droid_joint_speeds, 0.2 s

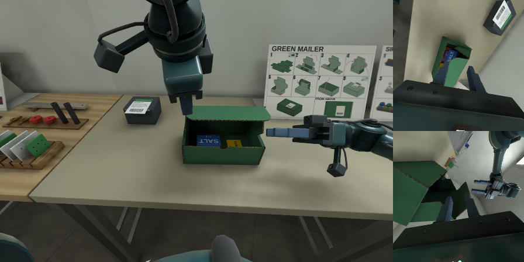R joints 77 63 -87 98 -2 61 -59, 436 -132 142, -10 99 1, -77 -8 64, 30. L joints 146 27 -107 116 -71 80 10, 393 79 239, 49 6 -87, 82 30 48, 43. Torso joints 341. Base. Head 9 38. Camera 114 14 382, 78 12 -62, 15 -99 0

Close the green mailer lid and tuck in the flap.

[0.22, 0.02, -0.03, -0.25, -0.36, 0.35, 0.13, 0.73, -0.30, -0.73, 0.00, -0.78, -0.03, -0.10, -0.39, 0.61, 0.001, 0.000, 0.000, 0.00, 0.00, 0.00]
